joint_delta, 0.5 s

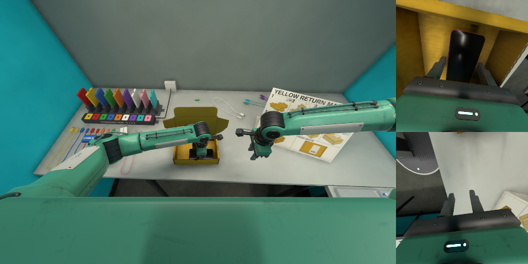R joints 95 54 -123 129 73 -66 -13, 411 -244 153, -1 0 -100, 100 0 -1, 35. L joints 50 15 -84 92 51 -86 -13, 477 -17 15, 0 0 -100, -100 -1 0, 74. Torso joints 772. Base. Head 0 55. Camera 127 -2 732, 57 0 -82, 0 -100 0

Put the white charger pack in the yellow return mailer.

L522506519540523459515500 B500500500
